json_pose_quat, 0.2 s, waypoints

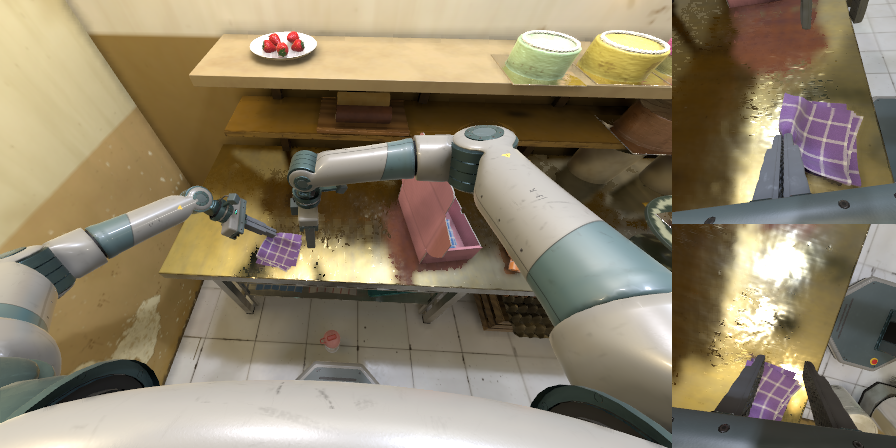R 532 102 128, -1 3 -100, -99 -13 0, 54. L 590 253 43, 12 -63 -77, -98 -19 0, 2. Base. Head 3 54. Camera 129 6 761, 58 3 -81, 5 -100 0
{"right": {"position": [0.532, 0.102, 0.128], "rotation": [0.011, -0.751, 0.660, 0.014], "gripper": 0.054}, "left": {"position": [0.590, 0.253, 0.043], "rotation": [0.217, 0.724, -0.599, 0.263], "gripper": 0.002}, "base": [0.000, 0.000, 0.000], "head": [0.050, 0.948]}

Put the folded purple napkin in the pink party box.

{"right": {"position": [0.565, 0.132, 0.119], "rotation": [0.009, -0.751, 0.660, 0.008]}, "left": {"position": [0.586, 0.251, 0.060], "rotation": [0.219, 0.724, -0.599, 0.263], "gripper": 0.000}}
